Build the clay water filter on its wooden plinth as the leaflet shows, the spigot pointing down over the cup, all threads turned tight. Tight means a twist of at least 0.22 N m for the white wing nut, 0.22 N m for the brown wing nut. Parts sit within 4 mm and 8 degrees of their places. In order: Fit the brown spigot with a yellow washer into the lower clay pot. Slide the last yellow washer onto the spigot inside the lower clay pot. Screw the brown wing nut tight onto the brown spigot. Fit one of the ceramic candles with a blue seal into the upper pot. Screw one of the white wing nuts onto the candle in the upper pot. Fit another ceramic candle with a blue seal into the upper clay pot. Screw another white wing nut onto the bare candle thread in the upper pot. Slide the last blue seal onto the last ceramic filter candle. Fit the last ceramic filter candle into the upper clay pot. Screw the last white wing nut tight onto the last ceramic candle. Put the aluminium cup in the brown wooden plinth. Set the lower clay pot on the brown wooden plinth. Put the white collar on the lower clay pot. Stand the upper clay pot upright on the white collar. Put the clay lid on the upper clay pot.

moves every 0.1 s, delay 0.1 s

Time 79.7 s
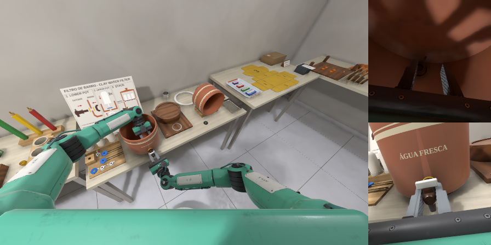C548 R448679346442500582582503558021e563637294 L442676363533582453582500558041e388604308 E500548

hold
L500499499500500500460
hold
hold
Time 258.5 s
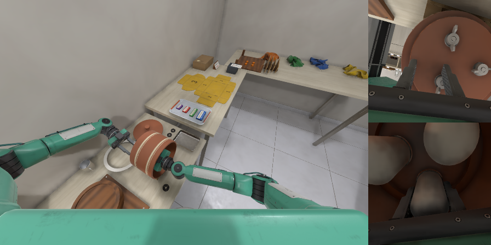C548 R448651335415500552453541422049e584642283 L431655336577542451550508586045e359591285 E500548

L507485508e503494508
Re500498504 L504483503
L503481501
L502481500
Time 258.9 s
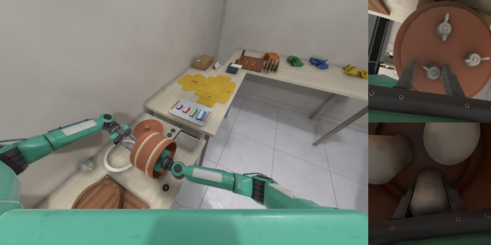C548 R448650335415500552452541422049e584642283 L433651340577542451550509586045e360589287 E500548

L501480497
L496485490
L494490486
L492495484499500500500
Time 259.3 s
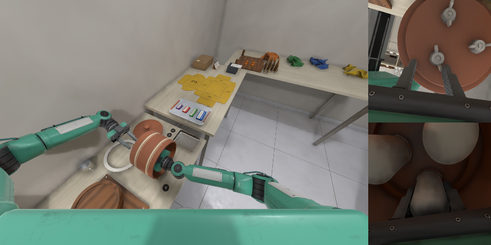C548 R447650334414500551453541422049e584641284 L432645339577542452550508586046e357586285 E500548

L493501484496500501500
L494505486494500503500
L496509490493500504500
L498511495492500505500
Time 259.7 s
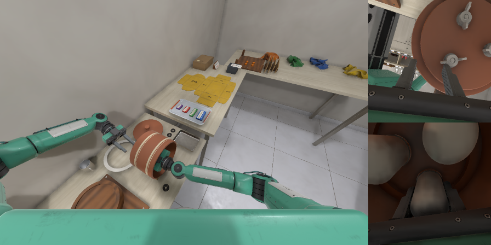C548 R447650335414500551453541421049e584641284 L429644333576542451549512586046e354585281 E500548

L500512496492501505500
L500512496492501505500
L502512499493500505500
L504510504493500505500e512505516
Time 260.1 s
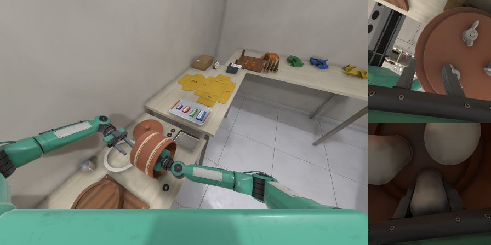C548 R447650335414500551453541422049e584641284 L428649331573540445548527583046e357587284 E500548

L507507509492500505500e515505520
L509503513493500504500e516506519
L510499513493500504500e516505519
L509494513493499505500
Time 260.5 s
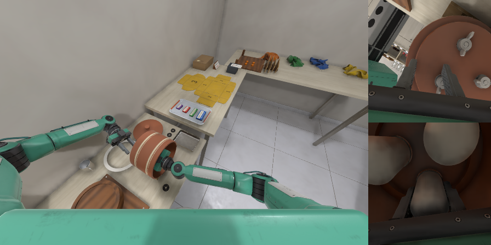C548 R447651335415501552453541422049e584641284 L430653335570539440547539580045e362589290 E500548

L508488510493499505500
L507486507493500504488
L506492505
L506500505
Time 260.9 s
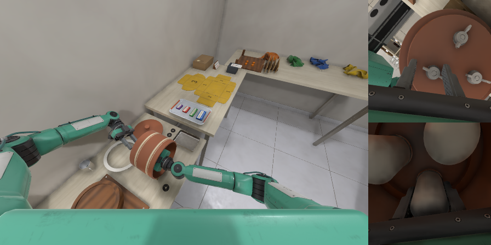C548 R447650335415500552452541422049e584641284 L433650339568536436543551575044e366588296 E500548

L505501502500500500500
hold
hold
L501500499500500500466
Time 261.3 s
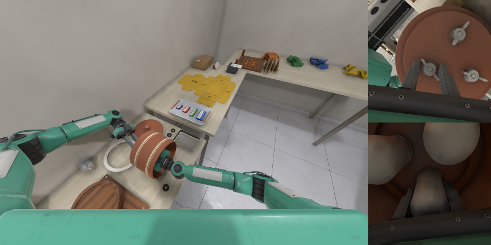C548 R447650335415500552453541422049e584641284 L434650341568536436543552574034e368589298 E500548

hold
hold
L501499499
hold
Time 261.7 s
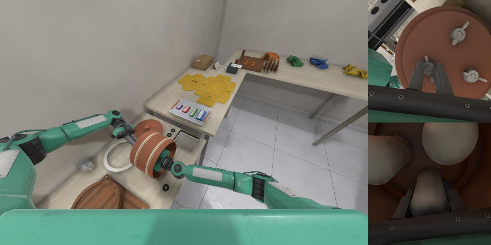C548 R447650335414500551453541422049e584641284 L434650341567536435543552574019e368589298 E500548

hold
L501499499501500500500e502496504
Le502489507
Le503484510
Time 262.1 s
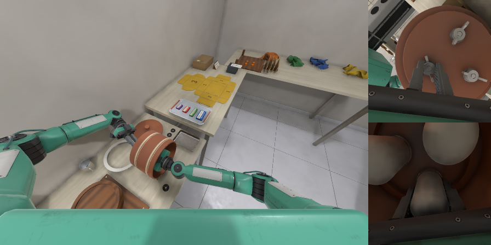C548 R447650335414500551453541422049e584641284 L434650341568536436543552574019e368589298 E500548

Le504483511
Le505482512
Le506483512
Le506484511
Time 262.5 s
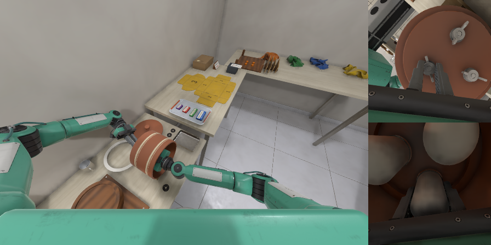C548 R447651335414500551453541422049e584641284 L434650341568536436543551574019e369581302 E500548

L500499499
hold
L500499499
hold
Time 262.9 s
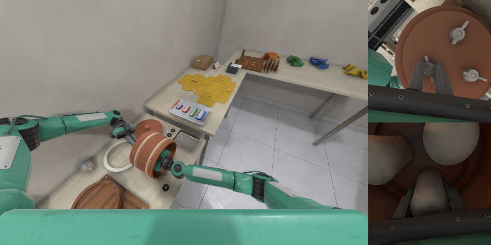C548 R447650335414500551453541422049e584641284 L434650341568536436543551574019e370577305 E500548

hold
L500499499507500497500
L501499500514500493500e489507486
L501500500517500491500e487512482
L501500500516500491500e489513483
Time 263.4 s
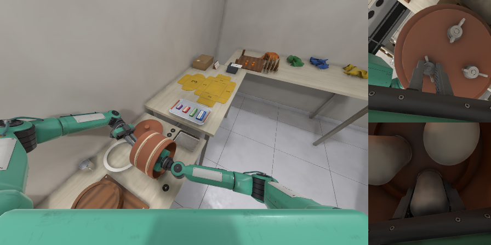C548 R447650335414500551453541422049e584641284 L434650341570538439546542579019e367578302 E500548

L501500500516500491500
L501500500517500491500
L501500500517500491500
L501500500517500491500
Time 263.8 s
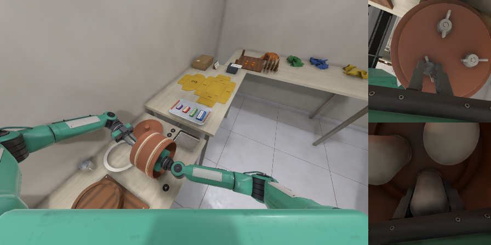C548 R447650335414500551453541422049e584641284 L434650341575541449549515586019e362581294 E500548

L501500501517500491500
L501500501516500491500
L501500501513500493500
L501500500509500496500
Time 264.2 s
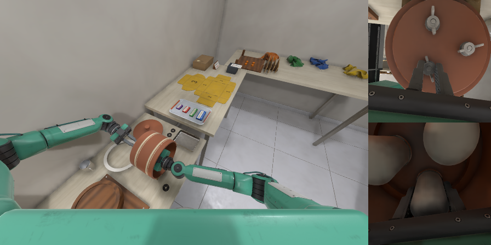C548 R447650335414500551453541422049e584641284 L435650342581541459549488586019e358583289 E500548

L501500500507500497500
L501500500507500497500
L501500500507500497500
L501500500507500497500
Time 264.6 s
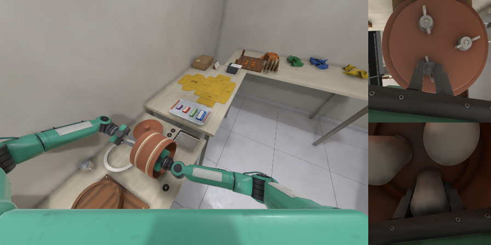C548 R447650335414500551453541422049e584642284 L435650342584540464548475584019e357584286 E500548

L501500500507500497500
L501500501507500497500
L501500501507500497500
L501500501507500497500e500499500
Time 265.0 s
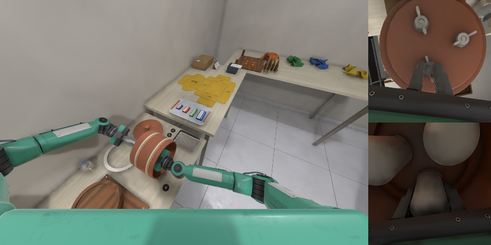C548 R447650335414500551453541422049e584642284 L435650342586539468546465582019e356585284 E500548

L501500500505500498500
L501500500504500499500
hold
R501499499 L501499499499500501500
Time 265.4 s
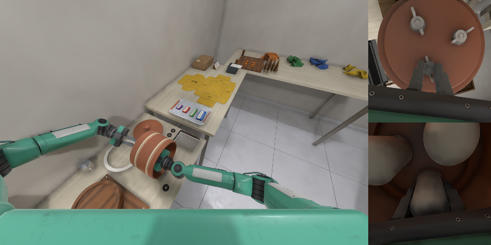C548 R447651335414500551453541422049e584642283 L435650342588537470545458579019e355585283 E500548

hold
hold
hold
hold
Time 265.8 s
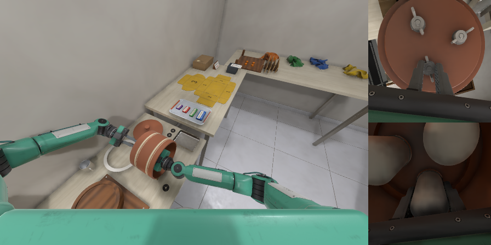C548 R447651335414500551453541422049e584642283 L435650342587538470545459579019e355584283 E500548

L501499499503500498500
R501499499501500500500 L501499499505500497500
Le500506496
hold
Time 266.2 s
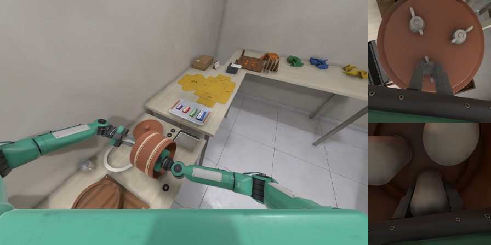C548 R447651335414500551453541422050e584642283 L435650342588537471544456578019e355585283 E500548

hold
hold
R501499499501500500500 L501499499504500498500
L501499499506500497500
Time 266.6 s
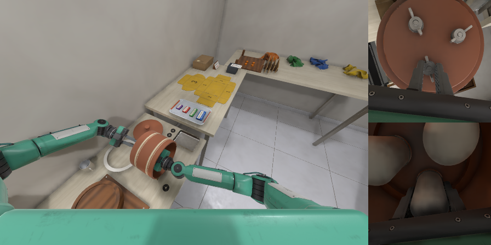C548 R447651335414500551453541422050e584642283 L435650342588537471544455578019e355586282 E500548

hold
hold
L501499499503500499500
L501499499503500499500
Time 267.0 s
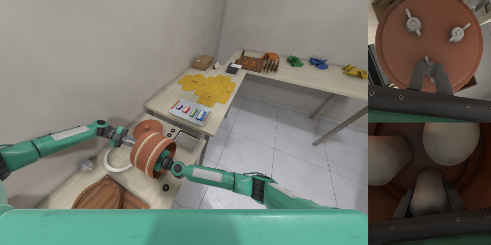C548 R447651335414500551453541421050e584642283 L435650342589536473543451576019e355586281 E500548

hold
hold
L501499499503500499500
L501499499504500498500
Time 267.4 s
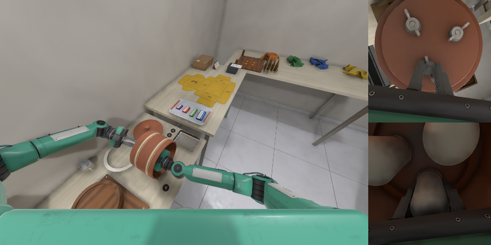C548 R447651335414500551453541421050e584642283 L435650342590535474542449575019e355587280 E500548

hold
L501499499
hold
hold
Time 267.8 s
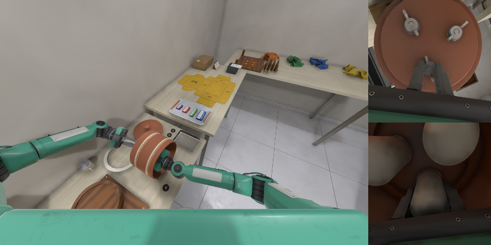C548 R447651335414500551453541422050e584642283 L435650342590535475541446574020e354587280 E500548

hold
hold
R501499499
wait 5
R501499499500500500514
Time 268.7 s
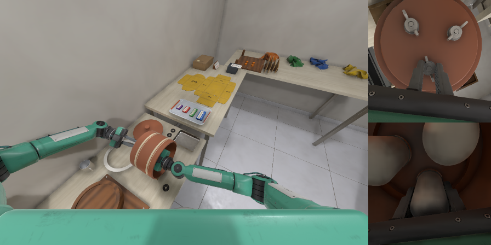C548 R447651335414500551453540421050e584642283 L435650342590535475541446574020e354587280 E500548

hold
hold
hold
hold
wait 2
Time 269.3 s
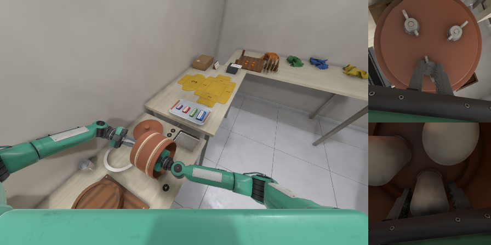C548 R447651335414500551453540421064e584642283 L435650342590535475541446574019e354587280 E500548

L501499499503500499500
L501499499504500498500e501507497
L501499499505501497500
L501499499505501497500
L501499499504500498500e501506498
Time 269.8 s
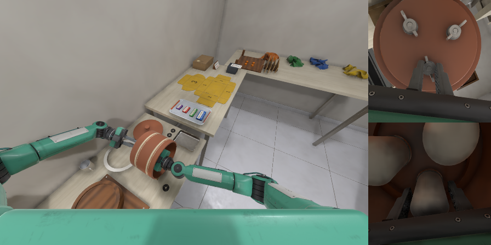C548 R447651335414500551453540421064e584642283 L435650342591534476540443572020e354589279 E500548

hold
hold
L501499499501500500517
hold
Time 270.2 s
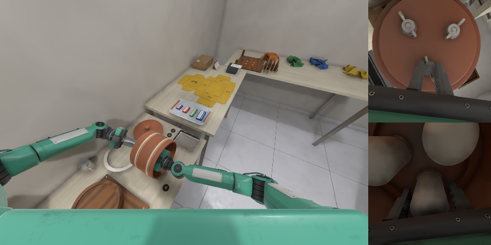C548 R447651335414500551453540421064e584642283 L435650342591533476539441570020e354590278 E500548

hold
L501498499501500499500
hold
L494499503500500501500
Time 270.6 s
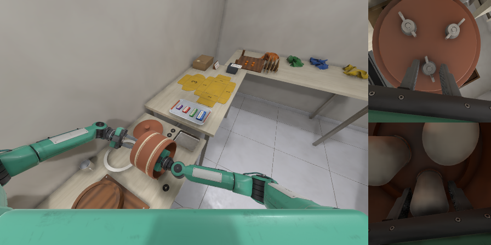C548 R447651335414500551453540421064e584642283 L435650342592533477539440570037e354590278 E500548

L482500510500501503500
L479505509495502506500
L485513501488501511500
L493521496483501513500
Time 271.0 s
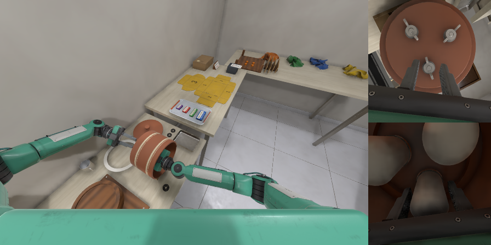C548 R447651335414500551453540421064e584642283 L429651345590536475543444571037e355589280 E500548

L498527496481500513500
L503530497481500511500
L507531499483499509500
L509527501486499507500e522513521
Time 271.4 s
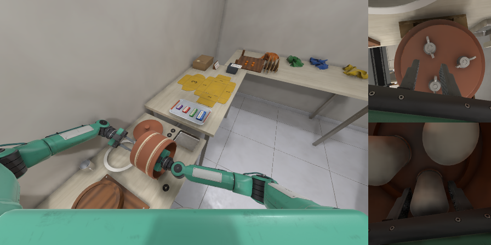C548 R447651335414500551453540421064e584642283 L427663344582543463551473582037e361592287 E500548

L509520501489498504500e519512517
L507512500493498501500e513509510
Le506505504
hold
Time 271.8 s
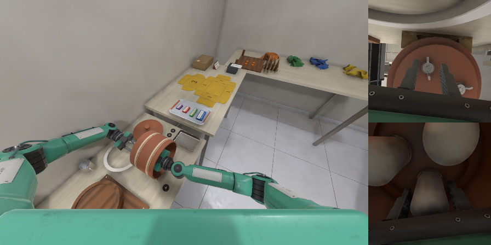C548 R447651335414500551453540421064e584642283 L430672344581541457550491586037e368597293 E500548

hold
hold
hold
L501499500
hold
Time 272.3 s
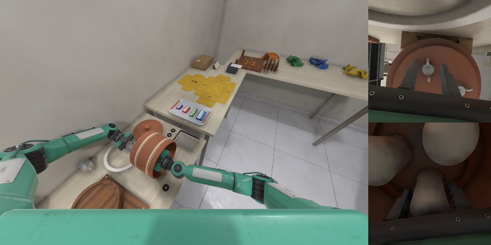C548 R447650335414500551453540421064e584642283 L430672345581541458550491586037e368597293 E500548

L501498500
hold
hold
L502499498501500500497
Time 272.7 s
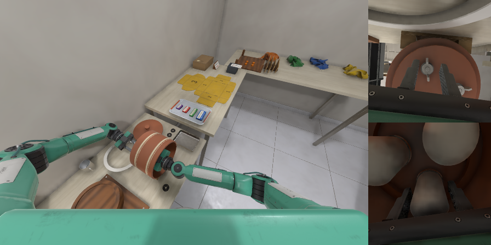C548 R447650335414500551453540421064e584642283 L430672345581541458550491586037e368597293 E500548

L506498495503500500500
L511498492505500500500
L512498492504500499500
L511498493
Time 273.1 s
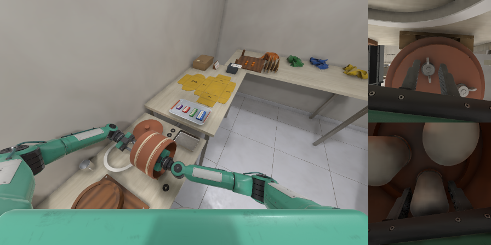C548 R447650335414500551453540421064e584642283 L433672343581542460550487586034e366596292 E500548

L507499496
hold
hold
L501499499500500500467
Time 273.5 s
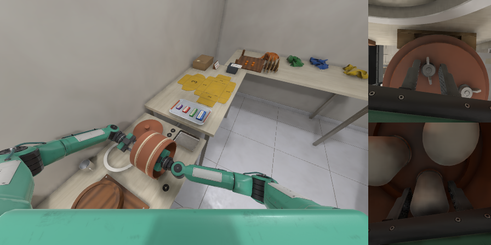C548 R447650335414500551453540421064e584642283 L435672342581542460550486586034e366597291 E500548

hold
hold
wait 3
L501499499502500499500
L501499499504500498500
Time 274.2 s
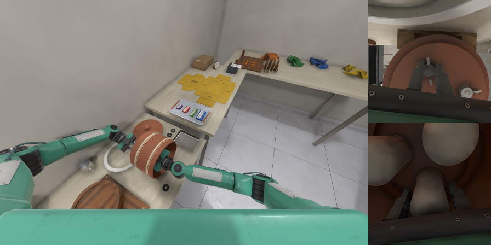C548 R447650335414500551453540421064e584642283 L435672342581542460550486586020e366597291 E500548

L501499499506500498500
L501498499506500497500
L501498499505500497500
L501498499505500497500
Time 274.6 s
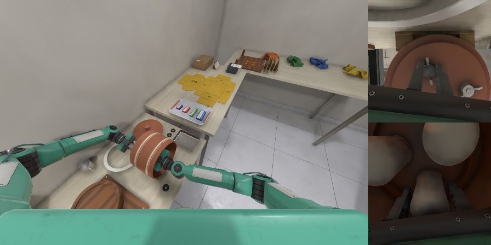C548 R447650335414500551453540421064e584642283 L435672342582542462549479585020e365597289 E500548

L501498499505500497500
L501498499506500497500
L501499499500500500500
hold
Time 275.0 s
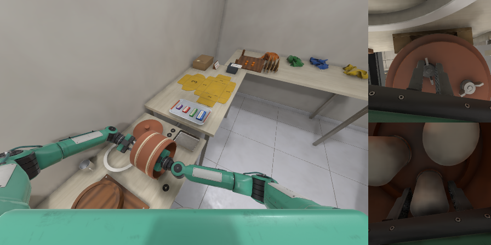C548 R447650335414500551453540421064e584642283 L435672342584541466548471583019e364597287 E500548

L501499499498500501500
hold
hold
L501498499502500499500
L501498499504500498500
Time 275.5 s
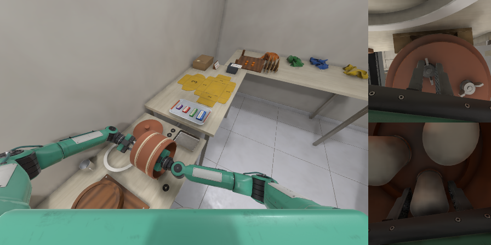C548 R447650335414500551453540421064e584642283 L435672342584541465548473583019e364598288 E500548

L501498499506500497500
L501498499507500496500
L501498499507500496500
L501498499507500496500
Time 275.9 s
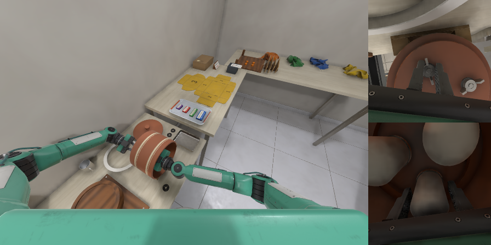C548 R447650335414500551453540421064e584642283 L436672342586541468547465581019e363598286 E500548

hold
hold
L501499499501500499517
hold
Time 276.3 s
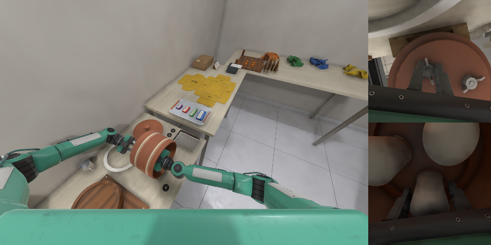C548 R447650335414500551453540421064e584642283 L436672342586540469546461580019e363599285 E500548

hold
L500499499501500500500
R503499498 L498499500
R516499491 L487499506501500502500
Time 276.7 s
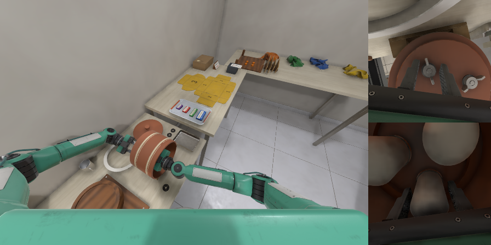C548 R447650335414500551453540421064e584642283 L435672342587540470546460579036e363599285 E500548

R530499482 L475499511501499506500
R542500475 L465498508503497514500
R548499472 L459498499504495522500e477468486
R551495475501499499500e549489478 L453497490505494525500e472463479
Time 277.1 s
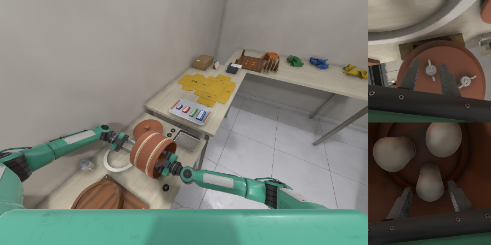C548 R461651327414500551453540421064e595641277 L424672345581552473549465580036e361595284 E500548

R552490482501498498500e551480485 L450497485506494525500e473465473
R551483495501497497500e550471496 L449498484506494525500
R550478505502496495500 L448498484506494525500
R548474511502495494500 L450499485506495525500
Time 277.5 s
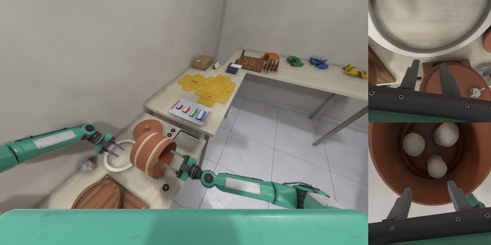C548 R480647322413502549456542421064e617633271 L405671341561578484552476582036e349580273 E500548

R548472512502495494500 L449499485506495526540
R548472512502495494500 L449498485506494525540
R547473512502495494500 L449497486506494525540
R547473512502495494500 L449496485506494525521
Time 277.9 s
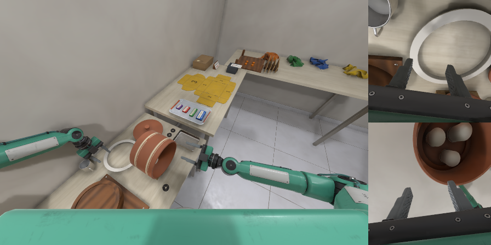C548 R501636327410509543466548419064e636614272 L382671334529596496552488585059e342570261 E500548

R548474512502495493500 L450495485506494525500
R549477512503493490500 L454496486506495523500
R550480512504490487500 L459498487506495520500
R552485513505487483500 L468500490505497516500
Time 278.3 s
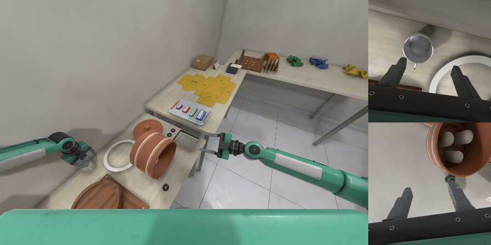C548 R524624333408521534483555418064e649601263 L359670328490599507546498589080e340566251 E500548

R553488512505485481500 L477501493504498512500
R555489512506484479500 L487501496502499507500
R555490512506484478500
R555490512506484478500
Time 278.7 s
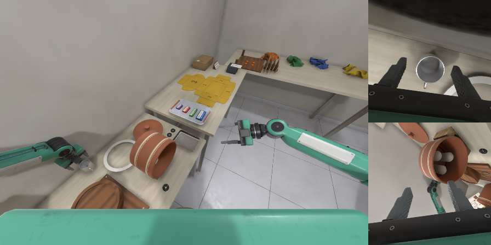C548 R547619339412545517517562423064e655587260 L350671326476596511543501590080e339564247 E500548

R555490512505484479500
R551491511505485481500
R542493509504488484500
R524496505503493490500
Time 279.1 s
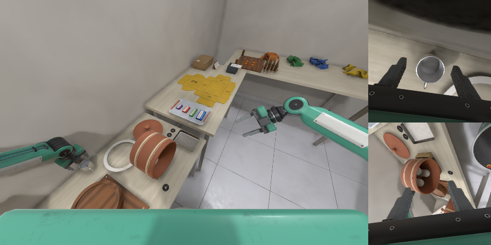C548 R569615344427568503551557435064e657579262 L350671326476596511544501590080e339565247 E500548

R508499501501497496500
hold
hold
hold
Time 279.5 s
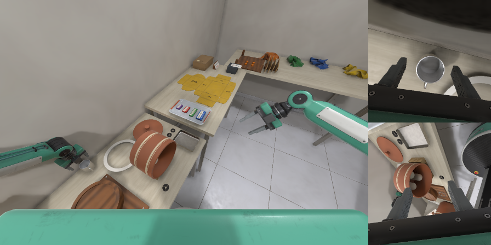C548 R573614345431573501557555439064e657578263 L350671326476596511544501590080e339565247 E500548

hold
R499500499
R499501499 L500500499
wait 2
R500499499 L500499499
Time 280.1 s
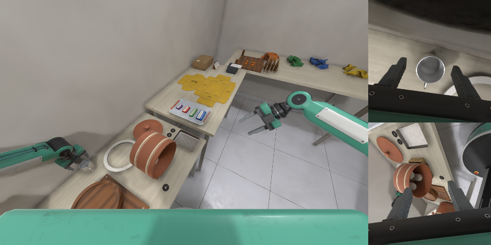C548 R573614345431573501557555439064e657578263 L350671326476596511544501590080e339565248 E500548

hold
L503505499500502500500
L508516500500506499500
L509524501501506499500
L505526500501503499500e503508514
